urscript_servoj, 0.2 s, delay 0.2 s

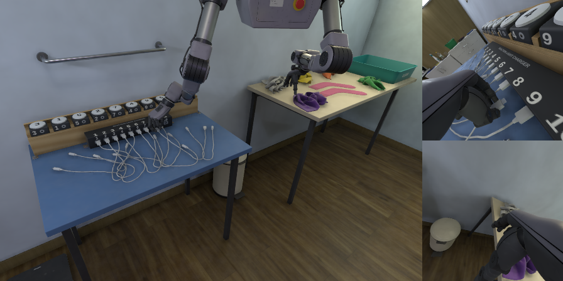R joints -52 -8 136 0 -47 -8, 190 -250 205, 0 0 -100, 100 0 0, 96, tips 15 -12 123, 26 105 124, 5 106 125, -16 106 122, -40 102 103. L joints -34 18 87 -18 -74 130, 100 502 46, -1 2 -100, 41 -91 -3, 11, tips 14 -33 124, 21 -58 126, 5 -58 125, -12 -41 57, -27 -38 53. Torso joints 641. Base. Camera -1049 457 695, 83 -18 -54, -18 -98 4
servoj([-0.9079, -0.1360, 2.3717, -0.0011, -0.8181, -0.1351]) # right
rq_move(0) # right
set_thumb([0.015, -0.012, 0.123]) # right
set_index([0.026, 0.105, 0.124]) # right
set_middle([0.005, 0.106, 0.125]) # right
set_ring([-0.016, 0.106, 0.122]) # right
set_little([-0.040, 0.102, 0.103]) # right
servoj([-0.6016, 0.3188, 1.5256, -0.3101, -1.2918, 2.2695]) # left
rq_move(227) # left
set_thumb([0.014, -0.033, 0.124]) # left
set_index([0.021, -0.058, 0.126]) # left
set_middle([0.005, -0.058, 0.125]) # left
set_ring([-0.012, -0.041, 0.057]) # left
set_little([-0.027, -0.038, 0.053]) # left
set_torso([0.641])
set_base([0.000, 0.000, 0.0000])

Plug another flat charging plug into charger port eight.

servoj([-0.9074, -0.1375, 2.3710, -0.0025, -0.8178, -0.1361]) # right
servoj([-0.5349, 0.3258, 1.4551, -0.3050, -1.2870, 2.2651]) # left
rq_move(255) # left
set_thumb([0.020, -0.070, 0.105]) # left
set_index([0.019, -0.038, 0.117]) # left
set_middle([0.005, -0.039, 0.115]) # left
set_ring([-0.012, -0.042, 0.056]) # left
set_little([-0.027, -0.039, 0.052]) # left
set_base([0.000, 0.000, -0.0001])
